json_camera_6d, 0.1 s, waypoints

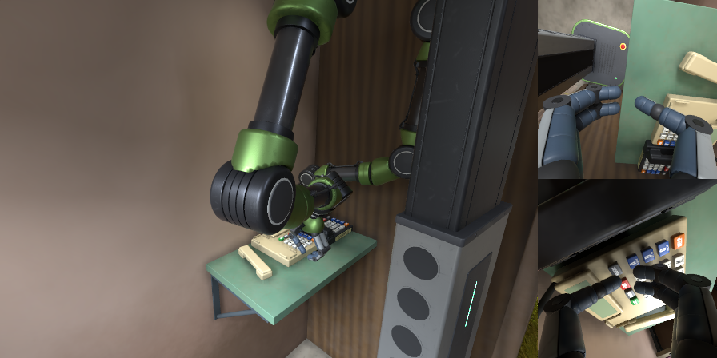R 115 205 1139, -6 100 6, 45 8 -89, 14, tips 0 -16 130, 12 15 130, -12 15 131. L 115 227 829, 1 95 30, -71 -20 67, 17, tips 0 18 130, 12 -16 131, -12 -16 130. Base. Camera 1392, 0 -95 -30
{"right": {"position": [0.115, 0.205, 1.139], "rotation": [0.893, 0.022, 0.450, 0.448, 0.079, -0.891], "gripper": 0.014, "thumb": [0.000, -0.016, 0.130], "index": [0.012, 0.015, 0.130], "middle": [-0.012, 0.015, 0.131]}, "left": {"position": [0.115, 0.227, 0.829], "rotation": [-0.701, 0.221, -0.678, -0.713, -0.202, 0.671], "gripper": 0.017, "thumb": [0.000, 0.018, 0.130], "index": [0.012, -0.016, 0.131], "middle": [-0.012, -0.016, 0.130]}, "base": [0.000, 0.000, 0.000]}

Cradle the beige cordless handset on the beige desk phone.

{"right": {"position": [0.137, 0.172, 1.118], "rotation": [0.941, 0.046, 0.335, 0.329, 0.110, -0.938], "gripper": 0.015, "thumb": [0.000, -0.016, 0.130], "index": [0.012, 0.015, 0.131], "middle": [-0.012, 0.015, 0.131]}, "left": {"position": [0.088, 0.233, 0.855], "rotation": [-0.537, 0.252, -0.805, -0.843, -0.156, 0.514], "gripper": 0.052, "thumb": [0.000, 0.037, 0.135], "index": [0.012, -0.036, 0.136], "middle": [-0.012, -0.036, 0.136]}, "base": [0.001, 0.000, 0.000]}
